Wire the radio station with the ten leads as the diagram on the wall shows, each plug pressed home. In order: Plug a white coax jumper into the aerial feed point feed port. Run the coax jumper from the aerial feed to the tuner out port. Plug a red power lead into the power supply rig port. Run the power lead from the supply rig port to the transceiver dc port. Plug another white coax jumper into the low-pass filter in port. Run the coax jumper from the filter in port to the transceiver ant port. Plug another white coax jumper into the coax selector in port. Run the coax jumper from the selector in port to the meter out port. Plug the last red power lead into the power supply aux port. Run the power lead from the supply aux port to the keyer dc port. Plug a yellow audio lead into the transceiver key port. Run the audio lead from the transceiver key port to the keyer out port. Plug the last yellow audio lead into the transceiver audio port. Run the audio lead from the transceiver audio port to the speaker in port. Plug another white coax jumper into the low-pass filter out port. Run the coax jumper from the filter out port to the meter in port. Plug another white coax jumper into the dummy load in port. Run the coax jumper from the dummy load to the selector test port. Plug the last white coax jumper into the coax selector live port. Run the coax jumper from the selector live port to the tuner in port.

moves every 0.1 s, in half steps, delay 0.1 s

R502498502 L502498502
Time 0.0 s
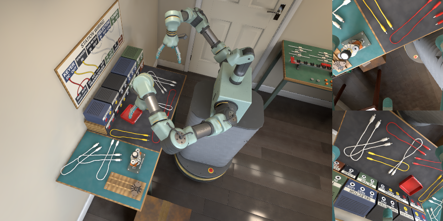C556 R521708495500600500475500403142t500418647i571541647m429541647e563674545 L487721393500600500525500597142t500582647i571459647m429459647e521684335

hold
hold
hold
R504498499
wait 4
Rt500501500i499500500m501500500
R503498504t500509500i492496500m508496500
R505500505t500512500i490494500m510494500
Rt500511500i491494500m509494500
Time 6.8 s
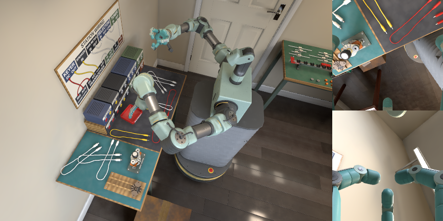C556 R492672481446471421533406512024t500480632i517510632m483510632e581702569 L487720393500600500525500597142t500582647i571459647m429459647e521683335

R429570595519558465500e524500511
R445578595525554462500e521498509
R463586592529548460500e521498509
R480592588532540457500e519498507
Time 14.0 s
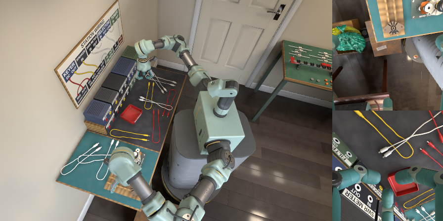C556 R481742478500600500513500401024t500480632i517510632m483510632e536703517 L473720306500600500496500600142t500582647i571459647m429459647e523684261

hold
hold
hold
hold
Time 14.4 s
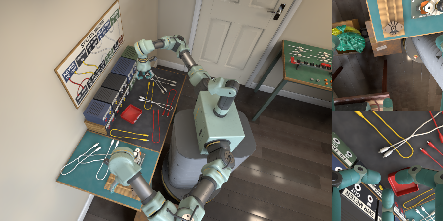C556 R481742478500600500513500401024t500480632i517510632m483510632e536703517 L473720306500600500496500600142t500582647i571459647m429459647e523684261

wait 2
R509504505500490500500
R519512511500476500500
R535526521500452500500
R548538530500432500500
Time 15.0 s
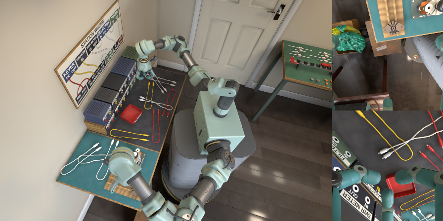C556 R483744479500600500525500403024t500480632i517510632m483510632e538705519 L473720306500600500496500600142t500582647i571459647m429459647e523684261

R559548538500416500500
R563552543500410500500
R564554544500406500500
R564554544500406500500
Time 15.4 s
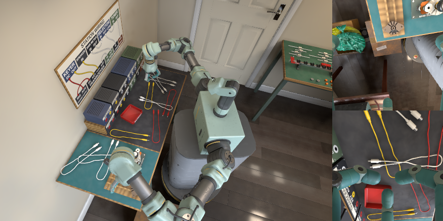C556 R493753486500600500569500428024t500480632i517510632m483510632e550712523 L474720306500600500496500600142t500582647i571459647m429459647e523684261

R565554542500404500500
R565554542500404500500
R565554542500404500500
R563552543500406500500
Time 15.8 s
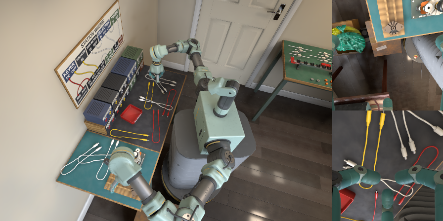C556 R504763494500600500597500476024t500480632i517510632m483510632e565716526 L474720306500600500496500600142t500582647i571459647m429459647e523684261

R562552541500408500500e583514502 Le496502502
R560548540500412500500e577518498
R548538530500428500500
R535528521500448500500
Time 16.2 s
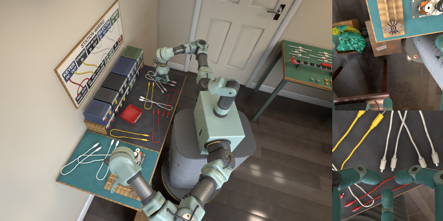C556 R514771501500600500596500526024t500480632i517510632m483510632e579718526 L474720306500600500496500600142t500582647i571459647m429459647e522684261

R520514510500470500500
hold
hold
hold
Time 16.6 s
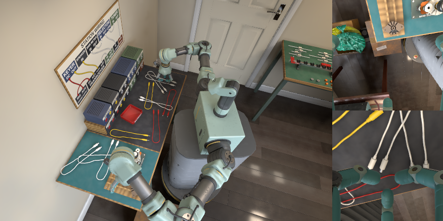C556 R516774502500600500592500539024t500480632i517510632m483510632e582719526 L473720306500600500496500600142t500582647i571459647m429459647e522684261

hold
R502510499
R504528500
R504556500500502500500
R506578499
